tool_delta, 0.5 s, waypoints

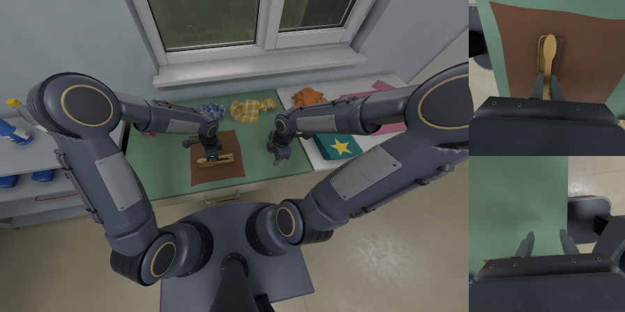R 168 582 327, 0 100 0, 17 0 -98, 50. L -95 626 349, 1 100 0, -17 0 98, 12. Base. Head -10 60. Camera 1432, 0 87 50, 100 0 0

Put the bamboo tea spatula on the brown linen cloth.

R500500500 L498500513500500500497 B500500500
